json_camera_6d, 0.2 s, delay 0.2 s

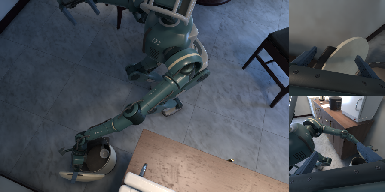R -248 -337 858, 60 80 9, -66 56 -50, 110. L -373 402 1052, -32 92 21, -35 -32 88, 110. Camera 1707, 0 -41 -91
{"right": {"position": [-0.248, -0.337, 0.858], "rotation": [0.450, -0.244, -0.859, -0.662, 0.555, -0.504], "gripper": 0.110}, "left": {"position": [-0.373, 0.402, 1.052], "rotation": [-0.880, -0.211, -0.425, -0.349, -0.319, 0.881], "gripper": 0.110}}

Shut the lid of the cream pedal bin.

{"right": {"position": [-0.247, -0.337, 0.858], "rotation": [0.450, -0.244, -0.859, -0.661, 0.555, -0.504], "gripper": 0.110}, "left": {"position": [-0.372, 0.399, 1.055], "rotation": [-0.896, -0.215, -0.389, -0.316, -0.307, 0.898], "gripper": 0.107}}
